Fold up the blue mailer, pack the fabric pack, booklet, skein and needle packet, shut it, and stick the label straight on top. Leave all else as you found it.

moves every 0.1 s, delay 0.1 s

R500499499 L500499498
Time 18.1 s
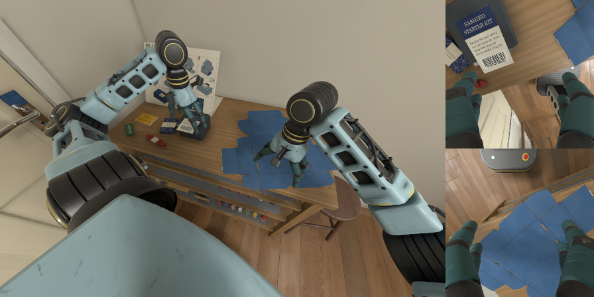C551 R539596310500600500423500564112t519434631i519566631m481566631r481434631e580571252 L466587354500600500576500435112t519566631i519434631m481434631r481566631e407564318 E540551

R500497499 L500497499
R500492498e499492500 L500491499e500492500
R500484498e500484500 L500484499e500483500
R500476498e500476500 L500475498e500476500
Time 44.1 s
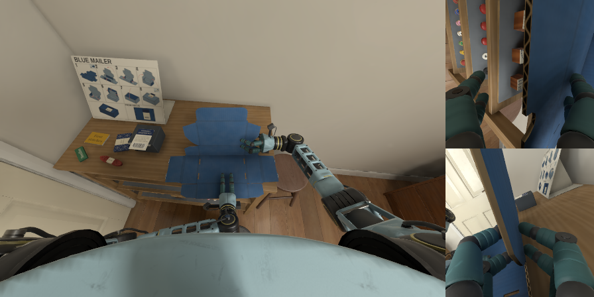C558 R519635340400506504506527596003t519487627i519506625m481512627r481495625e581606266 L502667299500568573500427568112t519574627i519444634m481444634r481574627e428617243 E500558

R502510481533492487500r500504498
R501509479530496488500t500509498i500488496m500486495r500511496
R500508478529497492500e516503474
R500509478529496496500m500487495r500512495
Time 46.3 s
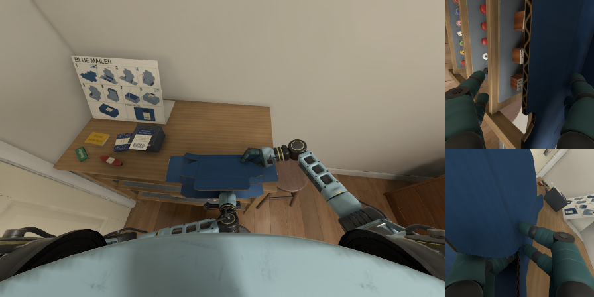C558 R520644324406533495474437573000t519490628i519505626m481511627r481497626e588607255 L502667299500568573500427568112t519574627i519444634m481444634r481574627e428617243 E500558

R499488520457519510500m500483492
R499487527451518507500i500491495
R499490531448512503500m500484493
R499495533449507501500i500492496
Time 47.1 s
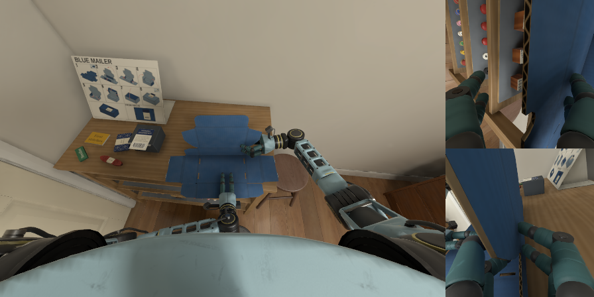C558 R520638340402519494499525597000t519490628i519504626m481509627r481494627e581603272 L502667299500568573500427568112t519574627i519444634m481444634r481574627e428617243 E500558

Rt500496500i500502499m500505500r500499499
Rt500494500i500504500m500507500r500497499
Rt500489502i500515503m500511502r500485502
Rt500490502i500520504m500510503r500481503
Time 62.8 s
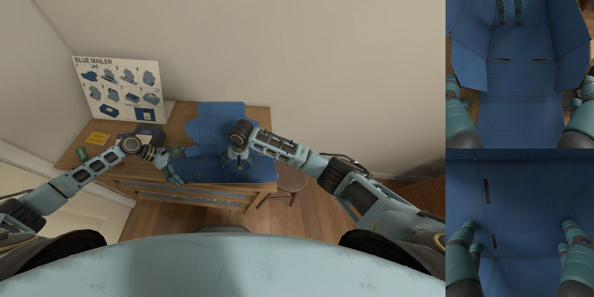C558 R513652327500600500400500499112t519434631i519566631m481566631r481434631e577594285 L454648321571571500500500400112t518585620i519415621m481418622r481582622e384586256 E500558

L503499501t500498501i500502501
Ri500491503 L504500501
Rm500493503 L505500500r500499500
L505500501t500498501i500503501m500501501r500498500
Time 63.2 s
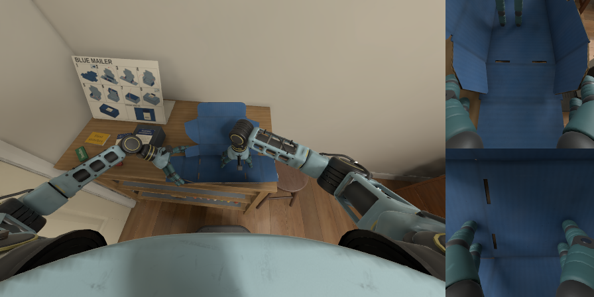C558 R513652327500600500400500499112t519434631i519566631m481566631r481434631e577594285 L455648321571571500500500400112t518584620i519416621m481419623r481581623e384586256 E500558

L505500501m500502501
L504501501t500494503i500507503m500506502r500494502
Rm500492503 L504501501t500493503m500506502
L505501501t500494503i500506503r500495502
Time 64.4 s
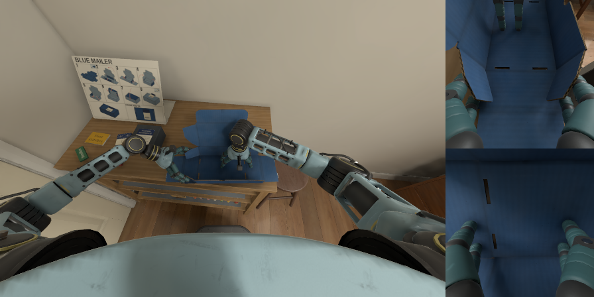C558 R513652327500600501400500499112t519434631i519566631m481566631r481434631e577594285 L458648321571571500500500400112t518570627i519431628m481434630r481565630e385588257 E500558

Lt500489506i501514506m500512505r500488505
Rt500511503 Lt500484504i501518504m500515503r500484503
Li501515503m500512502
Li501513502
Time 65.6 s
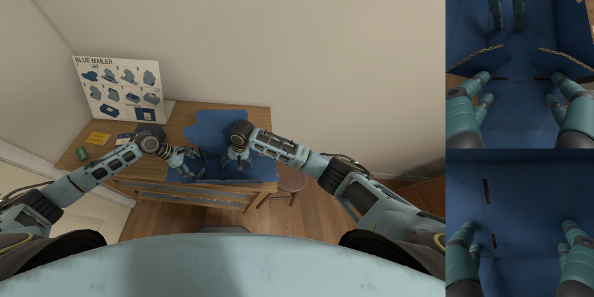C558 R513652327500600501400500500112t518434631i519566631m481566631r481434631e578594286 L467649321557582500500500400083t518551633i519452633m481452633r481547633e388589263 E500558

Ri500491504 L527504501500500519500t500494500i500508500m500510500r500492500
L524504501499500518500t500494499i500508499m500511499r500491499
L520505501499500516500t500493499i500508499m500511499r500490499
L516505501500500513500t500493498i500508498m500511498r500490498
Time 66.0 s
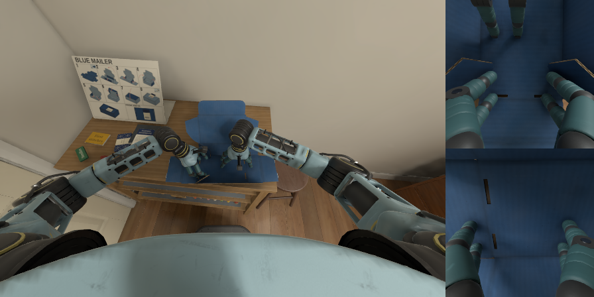C558 R513652327500600501400500499112t518434631i519566631m481566631r481434631e577594286 L475650321535594500500499400062t518542632i519463632m481461632r481539632e398593273 E500558

L512504500500500509500t500496499i500504499m500505499r500494499
L509504501500500506500t500499500i500499500m500502500r500499500
Rt501511503 L507503501t500512500i500484500m500486500r500514500
Ri500490503 L505503501t500515500i500480500m500481500r500519500
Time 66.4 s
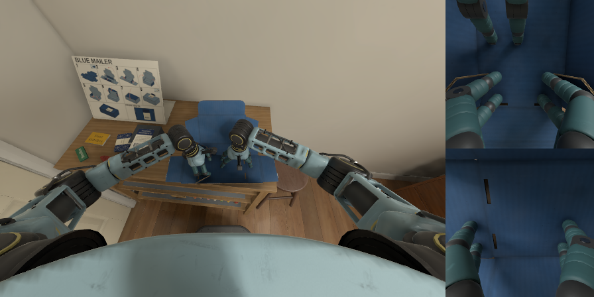C558 R513652327500600501400500499112t518434631i519566631m481566631r481434631e577594286 L479650321526597500500500400059t518540631i519464632m481464631r481536631e403594277 E500558

Lt500516499i500479499m500479499r500521499
Rr500512503 L501503501t501511499i500483498m500483498r500517498
Lt501508499i500487498m500488498r500512498
Rm500491502 Lm500493499r500505499
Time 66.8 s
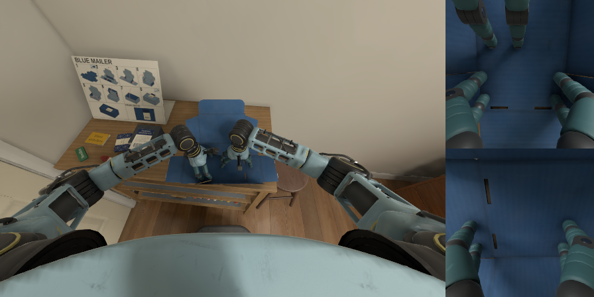C558 R513652327500600501400500499112t519434631i519567631m481566631r481434631e577594285 L479651321526597500500500400093t519555631i519445631m481444630r481556631e404594277 E500558

Rt500510504 Lt500499501i500499500m500502501r500497501
Rm500491503r500511504 Lt500492501i500509501m500511502r500488502
L500501501t500488501i500516502m500517502r500483502
Ri500489503 Lt500489501i500517502m500518502r500483502
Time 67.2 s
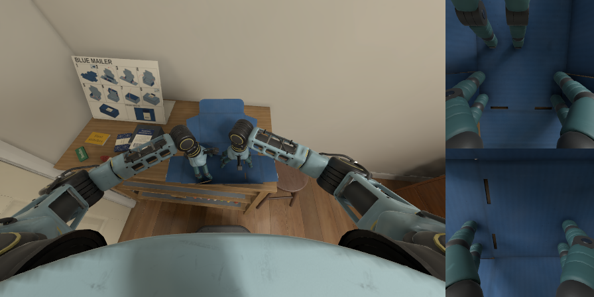C558 R513652327500600500400500499112t519434631i519566631m481566631r481434631e577594285 L479651321526597500500500400089t519552631i519447631m481446631r481554631e404594277 E500558

Li500511501m500513501
Lt499500500i500501499m500505500r500495500
Ri500490504 L494503500499500495500t500503500i500496500m500501500r500499500e490496495
L484501500499500488500i500494499m500499499
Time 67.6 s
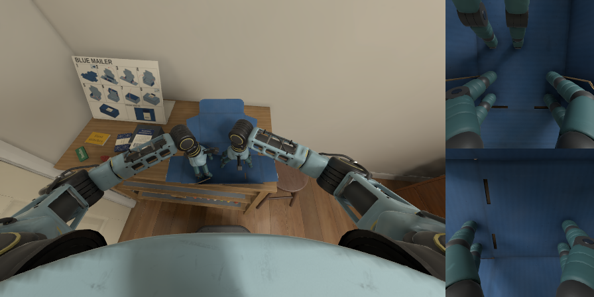C558 R513652327500600501400500499112t519434631i519566631m481566631r481434631e576594286 L479650321527596500500500400069t519545632i519459632m481455632r481545632e403594277 E500558

Rt500511503r500511504 L472500500499500480500t500510499i500486499m500490499r500509499
L465498500500500474500t500510499i500486499m500489499r500511499
L461498500500500472500t500510499i500487499m500489500r500512499
Rt500510503 L459498501500500473500t500507499i500490498m500493499r500506499
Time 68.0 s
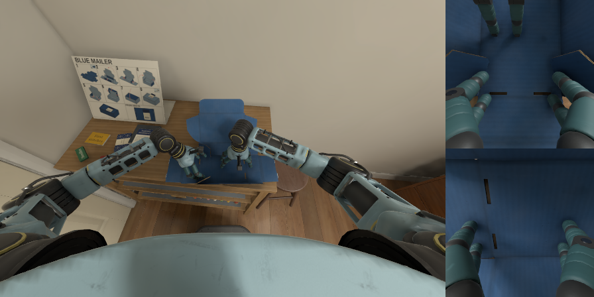C558 R513652327500600500400500499112t519434631i519566631m481566631r481434631e577594286 L471650321548588499500499400090t519554631i519448632m481447631r481553631e393591269 E500558

L467498502500500479500t500503499i500496499m500498500r500502500
L480499502t500499500i500500499
Li500502500
hold
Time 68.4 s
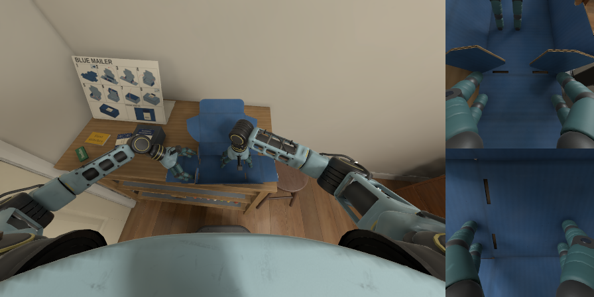C558 R513652327500600501400500499112t519434631i519566631m481566631r481434631e577594285 L461649321567575499500500400099t519557631i519442631m481443631r481556631e386587260 E500558

hold
hold
hold
Rr500510503
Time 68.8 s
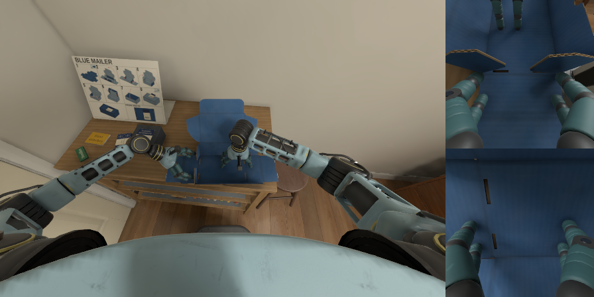C558 R513652327500600501400500499112t519434631i519566631m481566631r481434631e577594285 L461649321567575499500499400097t519557631i519443631m481443631r481556631e385587259 E500558

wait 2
L491481503506506504500t500495500i500506501m500505500r500495500
R500512497 L482462505513514509500t500489500i500512501m500511500r500489500
R500500497t500509504m500492504 L483453507520525514500t500497501i500506501m500505501r500496501
R502487497499501501500t500505502i500494502m500496502r500506502 L494458506523532519500t500494501i500511501m500510501r500490501
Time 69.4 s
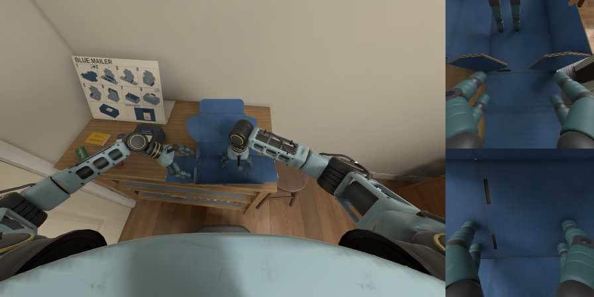C558 R513652327500600500400500499112t519434631i519566631m481566631r481434631e577594285 L458643322563577500493506400087t519552631i519448631m481448631r481552631e383584259 E500558

R511479494499506503500t500503501i500495501m500498501r500504501 L509468504524538521500t500494500i500508500m500509500r500492500
R522476491499512506500t500495497i500505497m500505497r500495497 L522476501523540522500t500499500i500501500m500501500r500499500
R533482489498518510500t500488494i500512494m500510494r500488494 L531484498520541522500t500496500i500506500m500506500r500494500
R539489491496523512500t500491496i500510496m500508496r500491496 L535490497517542523500t500492499i500508499m500508499r500493499
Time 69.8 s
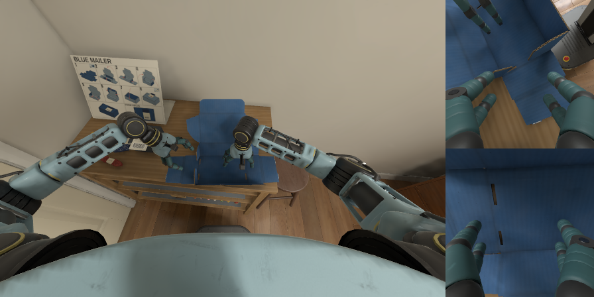C559 R516646324497600499400497505107t518438632i519561632m481563632r481439632e582593282 L459631322544590501449526418072t519545632i519457632m481456632r481544632e384580264 E500558

R540493494494526514500t500489494i500512494m500511494r500488494 L535495497515543523500t500490499i500510499m500510499r500491499
R538494497493527514500t500495497i500505497m500505497r500494497 L533499497512544523500t500489499i500511499m500511499r500490499
R535494499492526513500t500491493i500510493m500510493r500489493 L530502497509545523500t500488500i500512500m500512500r500488500
R532494500491526513500t500495497i500506496m500505496r500494496 L530505496506542522500t500488500i500511500m500512500r500488500
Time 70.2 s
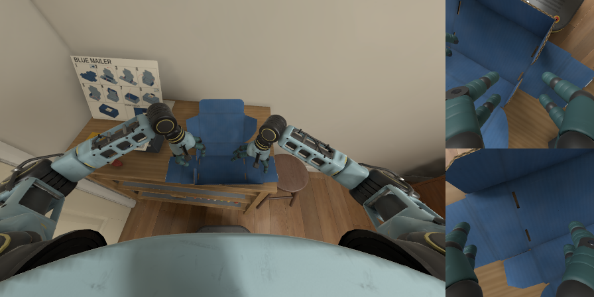C558 R530643322478598497410481539112t518425626i519574626m481575626r481426626e599591270 L471629322515599503407515467051t519534631i519467631m481467631r481535631e399583282 E500558

R529494501490526513500t500490495i500510494m500510494r500490494 L536511497503529515500t500495500i500505500m500505500r500494500
R527495502489525513500m500507496 L541518498t500495500i500504500m500505500r500495500
R525497504487525513500t500491494i500510494m500510494r500490494 L539528499501504502500t500498500i500504499m500504499r500496499e536510512
R523500505486525513500t500492494i500510494m500509494r500491494 L530537499t500494499i500509498m500509498r500491498e528512505
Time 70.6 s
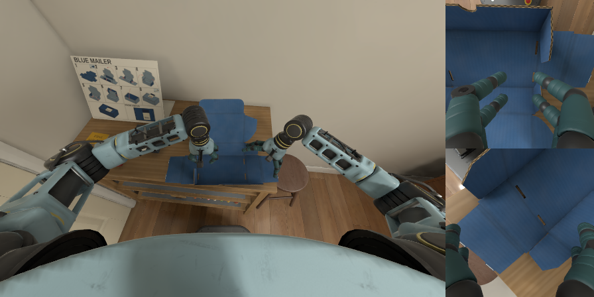C558 R538641322463593495428475564112t518415620i519583621m481583621r481417621e605589264 L481632321499600505400499500035t519526631i519475631m481475631r481526631e411584290 E500558

R520504505485524513500t500492493i500509493m500509493r500491493 L519542499t500499500i500503500m500502500r500497500e519513499
R517508505485523512500t500495496 L510543499t500496499i500506499m500506499r500493499
R514515504484522512500 L504537498t500501501i500497501m500497501r500502501
R510521503482522512500 L501530498i500496501
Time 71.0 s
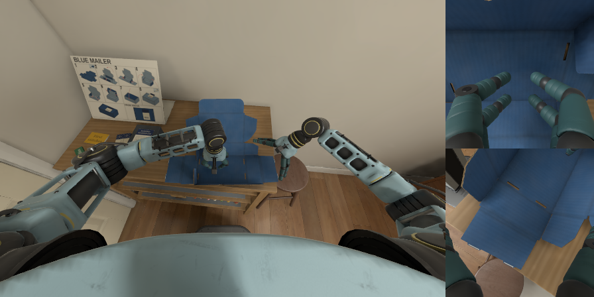C558 R546642325445583492458481588112t518405613i519594613m481593614r481407614e607589259 L490647321498600505400498501024t519521630i519481630m481481630r481519630e420589290 E500558

R503525502481521512500r500499499 L499519499
R496526500482519511500 L498509499500499499500
R494520500488513507500 L498509499
Li500496501r500501500
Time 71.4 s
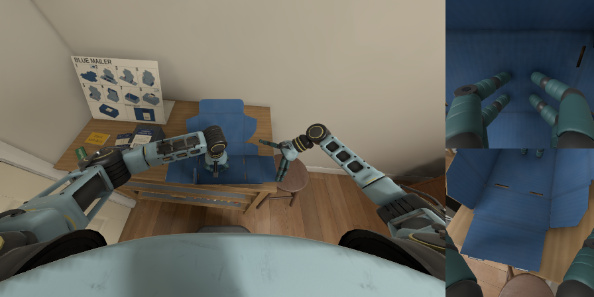C558 R547650326431572490483498598112t518405613i519595613m481593614r481407614e603594260 L490652322499600505400499500027t519523631i519480630m481478631r481522631e421590290 E500558

hold
Li500495502
Li500495502
R498500500500500500500 Li500494502
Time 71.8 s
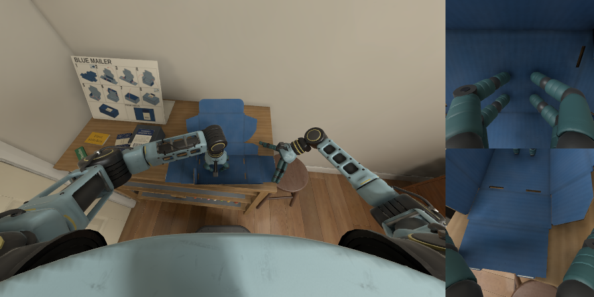C558 R547652326430571490486500599112t518405613i519595613m481593614r481407614e603594259 L490652322499600504400499500027t519522631i519479630m481478631r481523631e421590290 E500558

R490502500 Lt500501501i500494503
R483504498 Li500493503
R483504491 Lt499502501
R488502483 Li500492503
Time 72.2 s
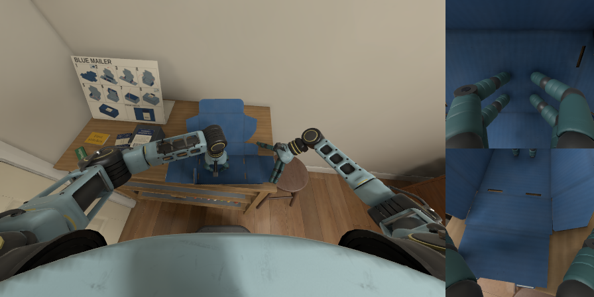C558 R543653326430571490486500599112t518405613i519595613m481593614r481406613e602595260 L490651322499600504400499500027t519523631i519480630m481478631r481523631e421590290 E500558

R493501477500502500500r500499499 Li500491503
R494501475500504500500i500498502m500502498
R491501482499508500500i500496504 Li500490503
R489501491499511500500t500505503i500492507m500497502r500504503e508495486 Li500489503
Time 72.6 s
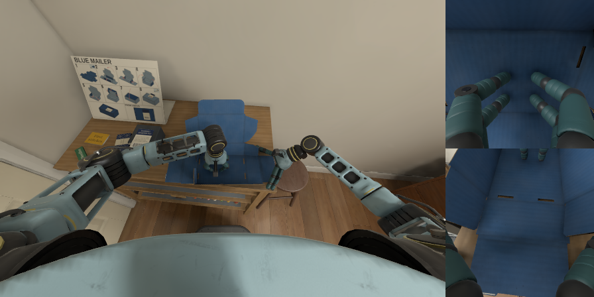C558 R540653318430571495492499600112t518405613i519597610m481594613r481406613e605594252 L490651322499600504400499500027t518523631i519480630m481478631r481523631e421590290 E500558

R491499500499509500500t500502502i500494505m500496503r500504503 Lt500502502
R495498504t500504503i500492507m500493506r500507506 Li500488503
R497497507t501505504i500490508m500490507r500509507
R498496508500501500500t501507506i500490508m500490507r500509507 Li500487503
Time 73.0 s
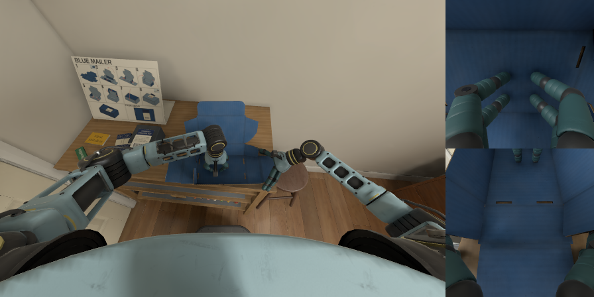C558 R539653319429571499499500600112t518407614i519591616m481589617r481410617e606593251 L490652322499600504400499500027t519523631i519480630m481478631r481523631e420590290 E500558

R498496506t501507505i500491506m500491506r500509506
R497496503t500507505i500492505m500492505r500508505 Li500486503
R497496501i500494504m500493504
R497495501t500506504i500493503m500493503r500506503 Li500486503
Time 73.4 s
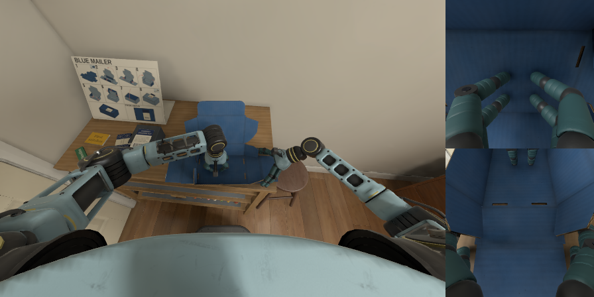C558 R539651320429571500500500600112t518415620i519581623m481579624r481421624e606593252 L490652322499600504400499500027t519522631i519479631m481478631r481523631e421590290 E500558

R497495501t501510505i500489504m500489504r500510504 Li500485503
R498495500t501511505i500488504m500489504r500512504 Lt499504501
R498496500m500491503 Li500484503
R498497500t500510505i500489505m500489505r500512505
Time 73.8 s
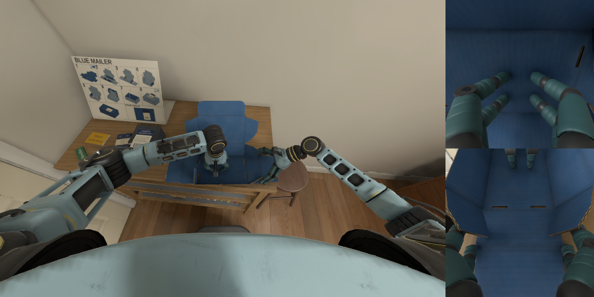C558 R539650320429571500500500600112t519425625i519571627m481569628r481430628e607593252 L490652322499600504400499500027t519522631i519479631m481478631r481523631e421590290 E500558

R498497500t500513507i500485507m500485506r500514506
R497498500t500513506i500486506r500513505 Li500483503
R496499500t500515505i500484504m500486503r500514503 Lt500505501
R495500500i500487502m500488501r500511501 Li500482503
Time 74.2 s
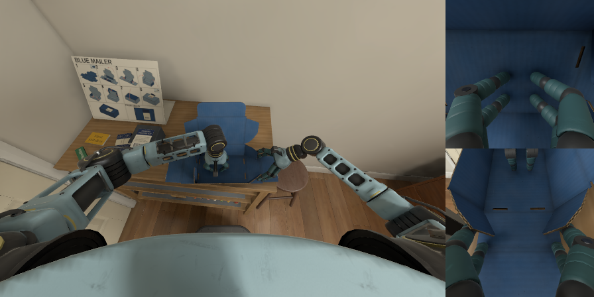C558 R538649321429571500500500600105t519438631i519559633m481556633r481444633e607593252 L490652322499600504400499500027t518522631i519479631m481478631r481523631e421590290 E500558

R495501500t500508501i500489501m500489501r500510501
R495501499t500505501i500492501m500491501r500508501 Li500481503
R495501499t500505500i500493500m500492500r500507500
R495502499t500505500i500493500r500507500
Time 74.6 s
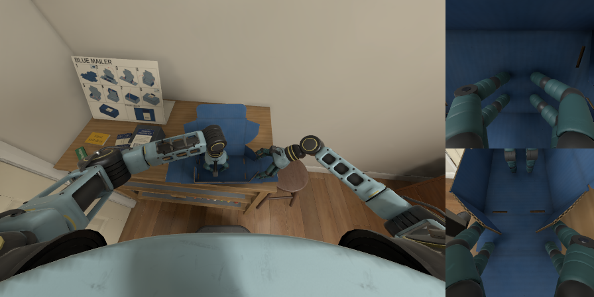C558 R537648321429571500500500600086t518447633i519549634m481546634r481454634e606593253 L490652322500600504400499500027t519522631i519479631m481478631r481523631e421590290 E500558

R495502500 Lt499505501i500480503
R494502500t500505499i500493499m500494499r500505499
R494502500t500505499m500494499r500506499 Lt499506501i500479503
R493502499t500506499i500493499m500494499r500507499 Lt500506501
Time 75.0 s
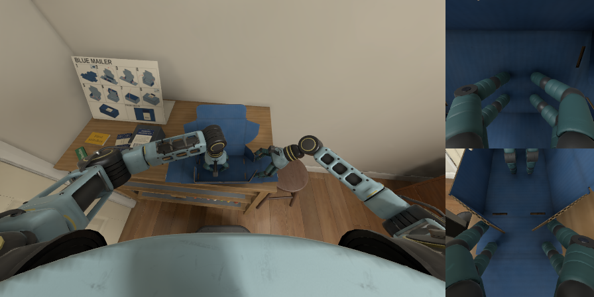C558 R536648321430571500500500600077t518451632i519544633m481542633r481457633e606593253 L490652322500600504400500500027t518523631i519479631m481478631r481523631e421590290 E500558

R491502499500500498500i500497499m500498499r500503499 Li500478503
R488502500500500496500t500506500i500495499m500497499r500503499
R482503500500500492500t500507500i500493499m500495499r500505499 Li500477503
R478504500500500489500t500509499i500491498m500492498r500508498 Lt500505502
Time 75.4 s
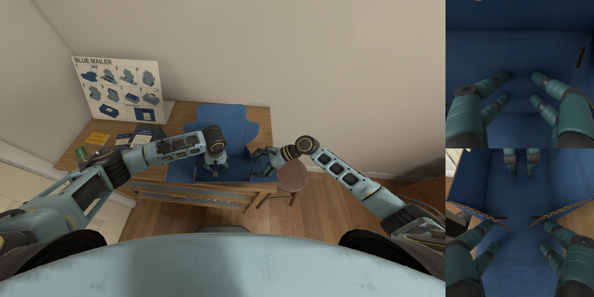C558 R532649321433574500500500600065t518458632i519539632m481537632r481462632e605594255 L490652322500600504400500500028t518523631i519479631m481478631r481523631e420590290 E500558

R474505499500500486500t500510498i500489498m500491498r500510498
R472505499500500484500t500505499i500494499m500496499r500505499 Li500476503
R471505499500500482500t501500500i500500501m500501500r500500501
R473505500500500482500t500497501i500505501m500505501r500495501
